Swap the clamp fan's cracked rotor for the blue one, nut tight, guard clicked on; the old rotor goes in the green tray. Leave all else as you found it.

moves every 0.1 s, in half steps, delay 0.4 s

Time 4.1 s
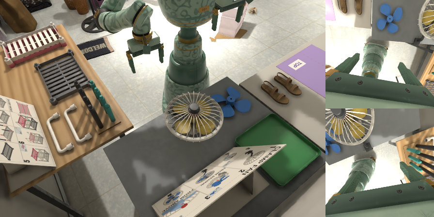C553 R475648416501600501410501457110e431623465 L558636462500600499410500457110e623583494

hold
B501498499
B504494495
B508488491
B513483486
B517477482
L500500498 B520472478
B522468475
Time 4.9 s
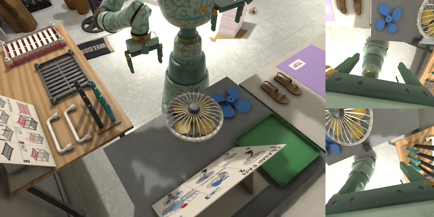C553 R473648415500600500410501457110e430623464 L556636460500600499409499458110e622583492

R498500500 B524464472
B526461470
B527460469
B528459468
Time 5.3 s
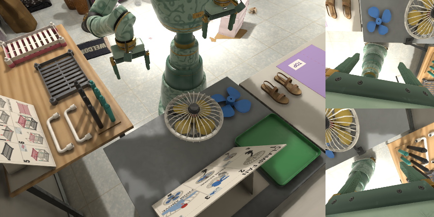C553 R459648407500600501407501463110e420623459 L544636447500600499407499464110e614583477

B528459469
B527460470
B525463471
B523466473
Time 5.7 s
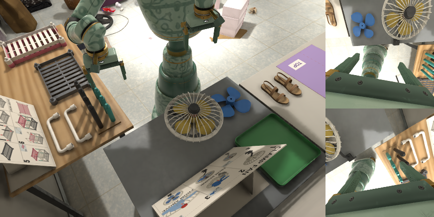C553 R436648396501600501404501471110e403623452 L525636428500600500404500472110e597583452

B521470476
B518474480
B515479484
B511485489
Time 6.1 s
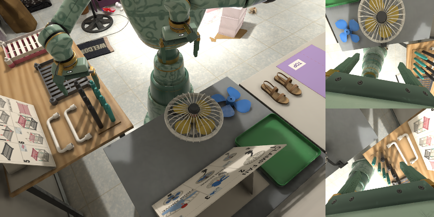C553 R412648387501600501402501480110e384623446 L503637411500600500402500481110e578583428

B506491493
hold
hold
hold
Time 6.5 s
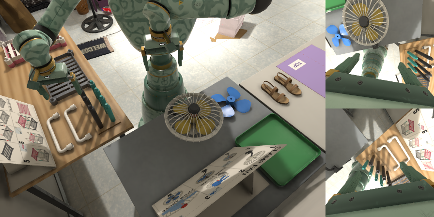C553 R397648383501600501401501486110e371623443 L489637401500600500401500487110e563583413

hold
hold
hold
hold
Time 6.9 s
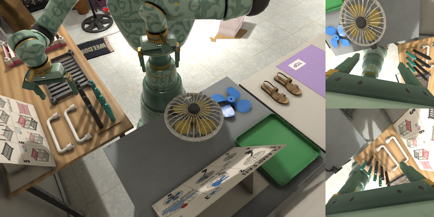C553 R395648383501600501401501487110e368623443 L488636400500600499401500487110e560583410

E504500
E521498
E551496
E585493
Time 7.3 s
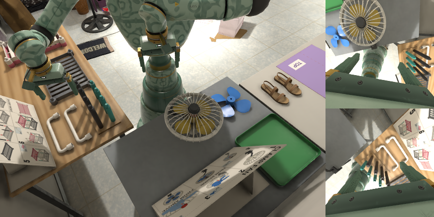C553 R395648383501600501401501487110e368623443 L488636400500600500401500487110e560583410

E615491
E634490
E639489
E629490
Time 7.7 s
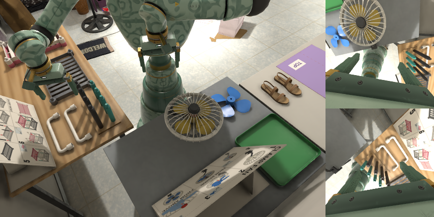C553 R395648383501600501401501487110e368623443 L488636400500600500401500487110e560583410

E607491
E573494
hold
hold
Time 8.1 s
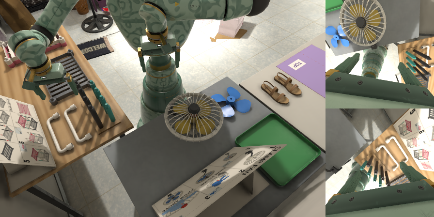C553 R395648383501600501401501487110e368623443 L488636400500600500401500487110e560583410

hold
hold
hold
hold
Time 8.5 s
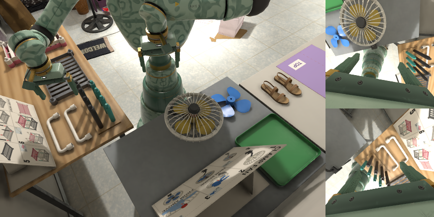C553 R395648383501600501401501487110e368623443 L488636400500600500401500487110e560583410

hold
L519506501500508500500
L543512502500516500495
L570518502500524500500
L589524500500530500496
L598530501500534500500e586540545
